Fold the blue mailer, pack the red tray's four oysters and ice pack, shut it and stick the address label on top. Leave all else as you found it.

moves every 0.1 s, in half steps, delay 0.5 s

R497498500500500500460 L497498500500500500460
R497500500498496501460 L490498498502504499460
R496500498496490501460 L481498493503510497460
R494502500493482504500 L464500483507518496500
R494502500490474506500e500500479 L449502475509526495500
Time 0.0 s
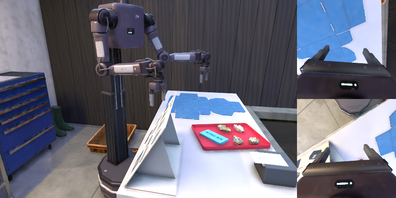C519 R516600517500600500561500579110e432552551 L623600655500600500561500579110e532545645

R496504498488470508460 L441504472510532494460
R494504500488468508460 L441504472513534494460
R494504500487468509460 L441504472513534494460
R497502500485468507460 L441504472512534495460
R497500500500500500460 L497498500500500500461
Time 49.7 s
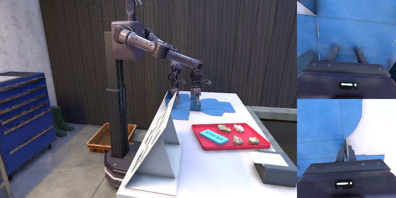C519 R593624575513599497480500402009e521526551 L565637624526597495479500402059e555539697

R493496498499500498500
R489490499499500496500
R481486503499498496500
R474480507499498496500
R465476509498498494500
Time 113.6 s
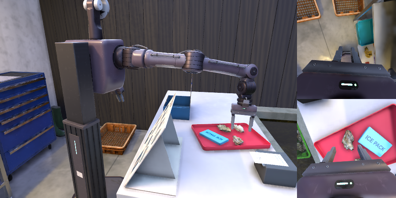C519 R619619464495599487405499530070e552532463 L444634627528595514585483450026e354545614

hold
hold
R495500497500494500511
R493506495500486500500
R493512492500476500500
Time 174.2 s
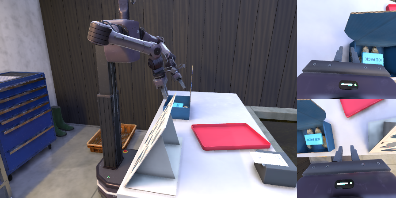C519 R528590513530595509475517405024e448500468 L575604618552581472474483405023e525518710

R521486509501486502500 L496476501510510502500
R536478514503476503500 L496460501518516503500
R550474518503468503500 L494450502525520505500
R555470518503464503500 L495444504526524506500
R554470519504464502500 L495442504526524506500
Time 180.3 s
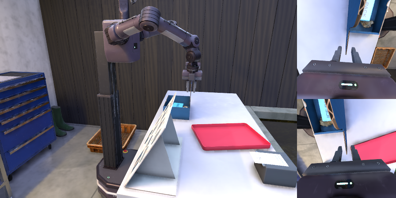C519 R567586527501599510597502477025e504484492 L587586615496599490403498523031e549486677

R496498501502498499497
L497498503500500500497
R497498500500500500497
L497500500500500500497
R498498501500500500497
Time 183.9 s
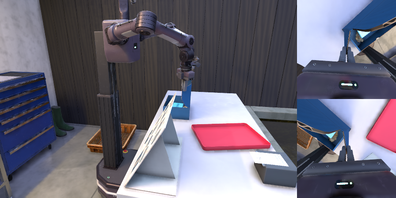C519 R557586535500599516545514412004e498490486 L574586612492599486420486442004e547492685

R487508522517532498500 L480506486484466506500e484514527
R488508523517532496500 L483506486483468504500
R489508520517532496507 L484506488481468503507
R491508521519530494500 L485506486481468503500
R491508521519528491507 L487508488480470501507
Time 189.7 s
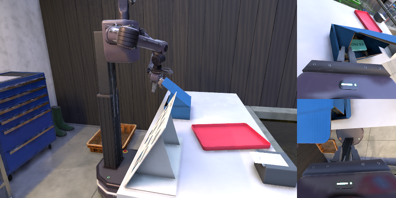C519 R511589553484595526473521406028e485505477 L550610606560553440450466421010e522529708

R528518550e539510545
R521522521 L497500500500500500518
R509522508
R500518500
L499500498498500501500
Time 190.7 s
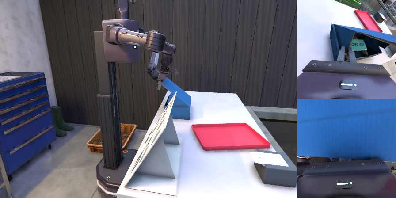C519 R522595583480594526473520406028e511511499 L550610607560553440450466421013e522528708

L555490529512504526500
L569496528516504531500
L573498527518502532500
L570500516519500531540
L564502500521500530540
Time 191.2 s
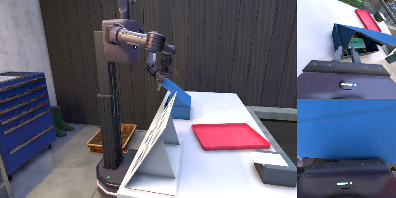C519 R521597583480595525473519406028e511512499 L547605614556558441452464420028e514518717

L557502480524498527540
L551504461527496525540
L547508441528494520540e608508393
L541510425531494518540
L539508416533494517528
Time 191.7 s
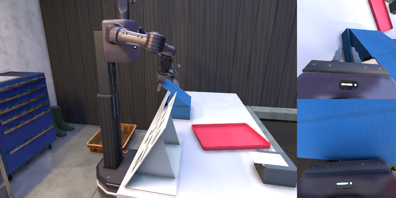C519 R521597583480595525473519406028e511512499 L566604620536579450461464415028e519511715

L538508412532494515500
L530512416530494514500
L518518421526494512500
L507526428518496508500
L495534436511498504500
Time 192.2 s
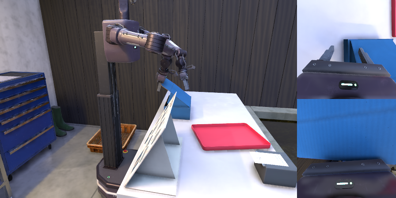C519 R521597583480595525473519406028e511512499 L581606606519594473471480407094e546513685

L484542445506500500500
L478544450
L476538463500500500500
L477524483
L483510496
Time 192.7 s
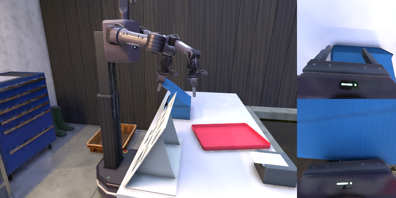C519 R521597583480595525473519406028e511512499 L587612584509600496477498403100e553516647

L491502502
hold
L498498501
hold
hold
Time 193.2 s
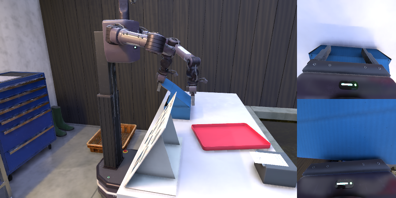C519 R521597583480595525473520406028e511512499 L582621574508600498477500403100e550522638

hold
hold
R498500504
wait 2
R498500501
hold
R496506501 L496498501
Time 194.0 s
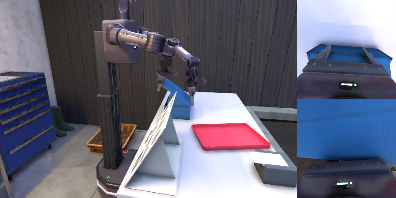C519 R521597583480595526473520406028e511512499 L582621574508600498477500403100e550522638

R491514502 L494498502
R489522502
R490526501
R494530500
R497536500
R505542496501500502500
R515546493503500503500
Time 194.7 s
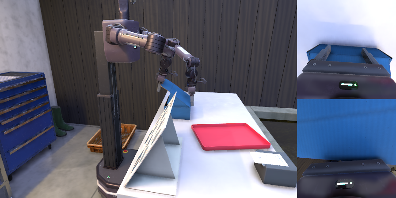C519 R520599583480595525473520406028e510514499 L581621574508600498477500403100e551522638

R529544488504502507500
R544536486504502510500
R545530490504502505500
R539526496502500493500
R536524495496498483500
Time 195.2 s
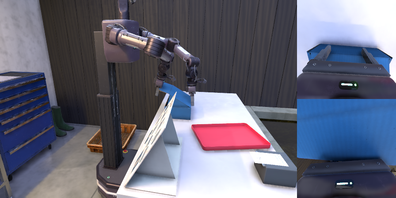C519 R517609583479595525474519405028e510519500 L583621574510600498479500402100e550522638

R534526494492498478500
R529530494490498477500e510498515
R520536493487498479500e511502519
R513538491484498485500e512512526
R508542491484498490500
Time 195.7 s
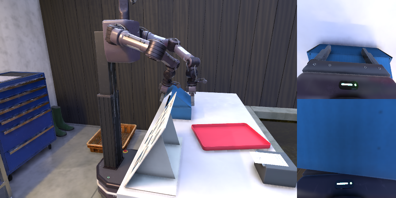C519 R528618581481595525473519406028e511522503 L582621574509600498479500402100e551522639

R506544489486498493500
R505542490489500496500
R501536492492500499500
R499528496493500501500
R499516496
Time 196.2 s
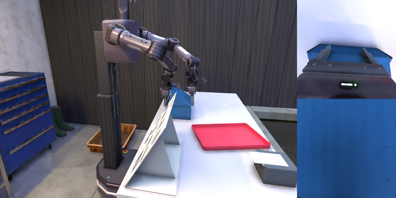C519 R533627579498599512477512403028e514524509 L582621574509600498479500402100e551522638

R502506499
hold
hold
L496498501
L503490500501502502460
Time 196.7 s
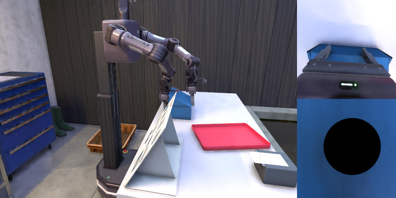C519 R532636577503600503478504402028e515527513 L582621574509600498479500402100e551522639

L507466505500502500460
L505444512498502501460
L493442519490502506500
L483454523481502509500
L474468525474500509460
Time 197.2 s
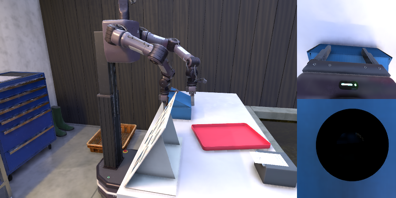C519 R532636577503600503478504402028e515528513 L583621574509600498478500402100e551521638

L471476525469500513460
L468482525468500515460e488506593
L469482522466500513460
L466482522468500512471
L464482523472500511500
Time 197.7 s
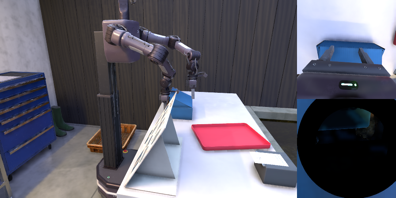C519 R533636577501600503478503402028e515528514 L582609578505599488477490403065e553517655

L463484521479502510500
L459488520487502506500
L455492521493500504500
L455494518
L464498513
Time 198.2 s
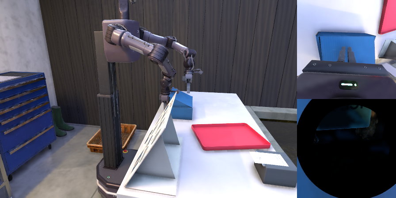C519 R533636577501600503478503403028e515527514 L573604584493591459481459411000e547519680

L475498508
L485498505
hold
hold
L499500498
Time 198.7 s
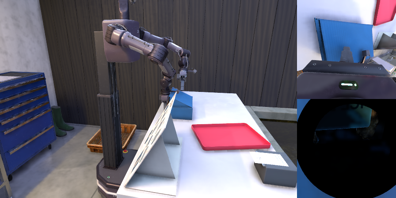C519 R533636577501600503478503403028e515527514 L562601590489587451482450415000e541520691

L499502498
L499508498
R496498498 L502514499
R484496500 L500518500
R472492498 L494520500
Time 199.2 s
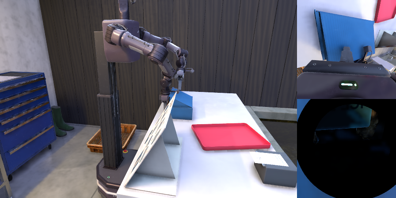C519 R533636577501600503478503403028e515527514 L560601591489587451482450415000e541520692

R463482485 L492520499
R458470467 L493522501
R462458451 L493526501
R466450439 L493530501
R468450438 L494530500
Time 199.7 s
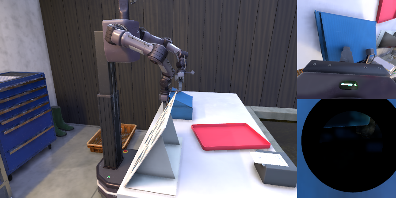C519 R530635577501600503478503403028e514527513 L560605591489586451482450415000e541521691

R469454442 L496528501
R476464457 L497524500
R485478473 L497520500
R492490488 L499516498
R497496497 L500512500
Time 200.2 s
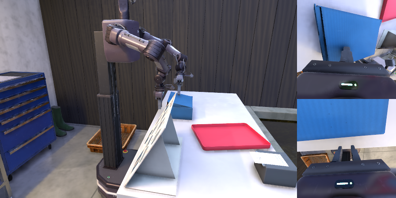C519 R520624564501600503478504403028e507520497 L558612591489587451482450415000e540524690

hold
hold
hold
hold
hold
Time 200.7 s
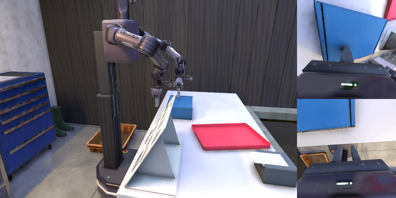C519 R517619557501600503478503403028e502516490 L558616591489587451482450415000e540526689

R499500498
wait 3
L496476501
L494452502502498499533
L504448507503488497500e499476517
R497498500e504494502 L515458514505476496500e496478520
L524468516506468495500e496484514
L530474516506464495500
L530476516506464495500
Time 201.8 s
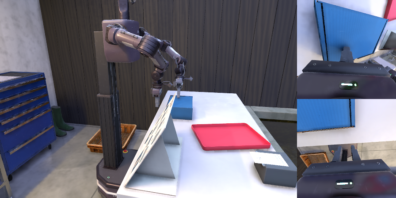C519 R517619557500600503478503403028e502516490 L558613592490587451482450415000e540524691

L530478519509466495500
L530476519509466495500
L529476518506464495500
L529476518506464495500
L528476520508466493500
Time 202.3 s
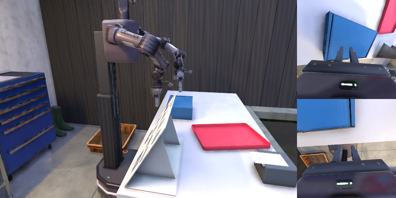C519 R517619557501600503478503403028e503515491 L564604596506589455504455411032e538520696

L527476519509466495500
L527476519509464495500
L528474520508464493500
L528476520506464495500
L525476520506466495500
